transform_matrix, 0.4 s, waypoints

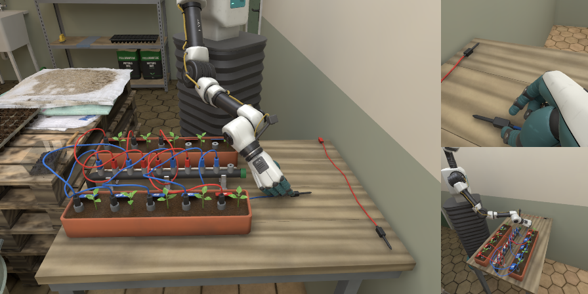R 599 -335 29, 39 53 -76, 80 -60 -1, 9, tips 15 30 124, 15 63 126, 6 44 74, -10 40 66, -21 39 60. Base. Camera 922 -945 586, -60 60 -53, 70 71 1
matrix: 0.454 0.803 0.386 0.599 0.606 -0.596 0.527 -0.335 0.653 -0.006 -0.757 0.029; gripper: 0.009; thumb: 0.015 0.030 0.124; index: 0.015 0.063 0.126; middle: 0.006 0.044 0.074; ring: -0.010 0.040 0.066; little: -0.021 0.039 0.060
base: 0.000 0.000 0.000

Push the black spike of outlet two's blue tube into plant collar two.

matrix: 0.447 0.804 0.393 0.608 0.598 -0.595 0.537 -0.324 0.665 -0.005 -0.747 0.013; ring: -0.010 0.041 0.066
base: 0.000 0.000 0.001
